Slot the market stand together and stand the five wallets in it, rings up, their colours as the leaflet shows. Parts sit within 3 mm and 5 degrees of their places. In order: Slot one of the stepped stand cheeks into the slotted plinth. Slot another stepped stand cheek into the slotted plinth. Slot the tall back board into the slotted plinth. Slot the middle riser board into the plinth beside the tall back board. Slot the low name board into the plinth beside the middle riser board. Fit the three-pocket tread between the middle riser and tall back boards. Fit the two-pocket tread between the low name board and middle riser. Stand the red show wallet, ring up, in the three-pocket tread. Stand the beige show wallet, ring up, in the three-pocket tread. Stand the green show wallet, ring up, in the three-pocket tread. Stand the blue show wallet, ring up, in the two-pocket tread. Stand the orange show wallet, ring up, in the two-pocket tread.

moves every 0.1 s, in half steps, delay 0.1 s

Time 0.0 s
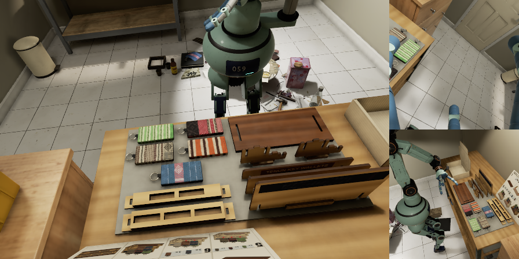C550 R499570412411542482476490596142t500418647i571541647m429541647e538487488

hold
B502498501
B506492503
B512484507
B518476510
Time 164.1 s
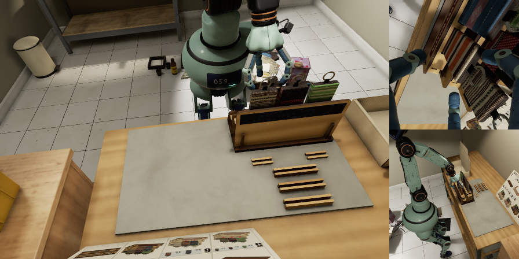C550 R541608383510596475505474404081t500452647i542524647m458524647e518487460

hold
hold
R498486510t500494500i505503500m495503500
R492470521498500501500t500482500i516509500m485509500
R471452527495502504500t500482500i516509500m484509500
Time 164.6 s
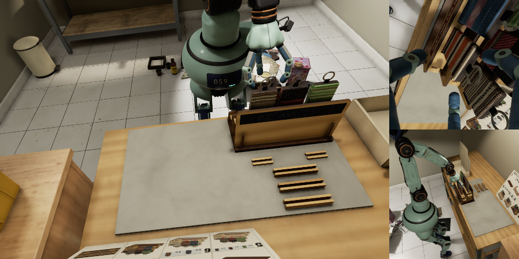C550 R541606384510596475505474404083t500450647i543525647m457525647e517487463

R448440522494502507500t500487500
R425452495495502509500
R409470465493502510500
R402486442492502512500
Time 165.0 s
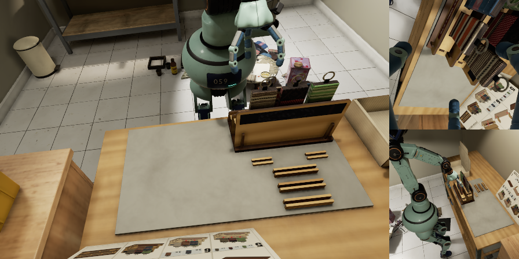C550 R530595387506595471506470405118t500432647i558534647m442534647e515487477

R403500435491502513500
R404510432489502514500
R405516429489504514500
R409520428491504513500
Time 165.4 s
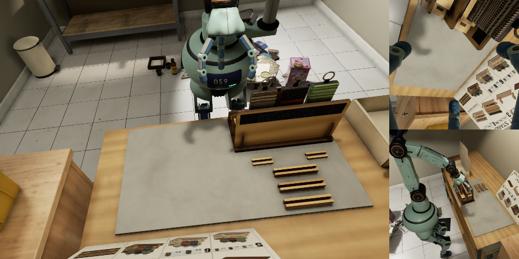C550 R510594374498593464507465407119t500432647i558534647m442534647e520487468

R412524429491502513500
R415526431492502512500
R425526438493502510500
R440522451494502507500
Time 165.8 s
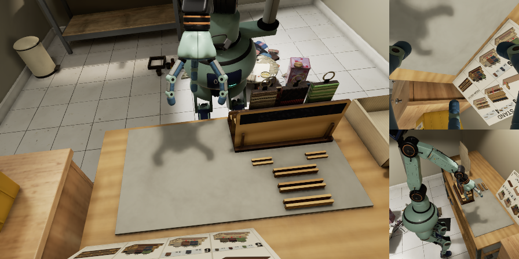C550 R491599358490591459509460409119t500432647i558534647m442534647e517489450

R461514468495502504500
R482508484
R494504496
hold
